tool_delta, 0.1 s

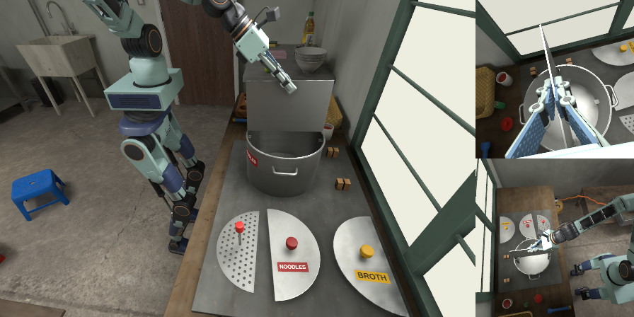R 139 242 627, 68 73 -9, -12 -1 -99, 2. Base. Camera 587, -2 63 78, 100 3 0

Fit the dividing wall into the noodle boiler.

R496503510500498501498
